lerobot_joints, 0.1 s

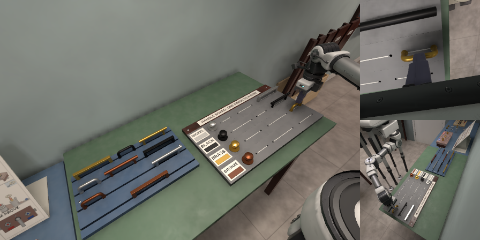R joints 93 91 -91 67 -89 89 -28, 570 -550 67, 1 -2 -100, 5 -100 2, 0. Torso joints 620. Base. Camera 310 203 613, 63 -32 -71, -53 -85 -8
{"j1.pos": 92.5, "j2.pos": 91.3, "j3.pos": -90.7, "j4.pos": 67.1, "j5.pos": -89.1, "j6.pos": 89.1, "j7.pos": -28.3, "grip.pos": 0, "t1.pos": 619.8, "forward.pos": 0.0, "left.pos": 0.0, "turn_left.pos": 0.0}

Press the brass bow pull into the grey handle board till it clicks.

{"j1.pos": 92.1, "j2.pos": 90.3, "j3.pos": -91.6, "j4.pos": 66.4, "j5.pos": -89.2, "j6.pos": 88.6, "j7.pos": -28.5, "grip.pos": 0, "t1.pos": 618.7, "forward.pos": 0.0, "left.pos": 0.0, "turn_left.pos": 0.0}
